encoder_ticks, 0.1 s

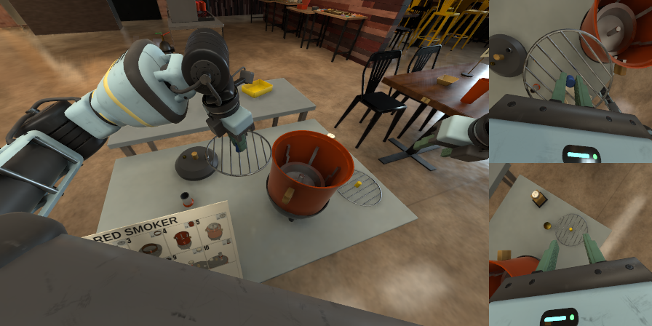R joints 104 66 -66 111 61 -85 -124, 571 -389 342, 56 -14 -82, -25 -97 0, 47. L joints 107 32 -66 111 -99 99 37, 490 96 339, 21 -17 -96, -61 -79 1, 17. Torso joints 423. Base. Head 12 49. Camera 182 16 629, 64 14 -75, 21 -98 0
3226,2796,1294,3307,2741,1085,640,47,3264,2410,1303,3306,920,3172,2474,17,423,0,0,2048,2184,2606

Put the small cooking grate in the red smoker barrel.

3226,2797,1294,3307,2741,1086,640,47,3282,2324,1294,3225,921,3157,2375,0,423,0,0,2048,2184,2606
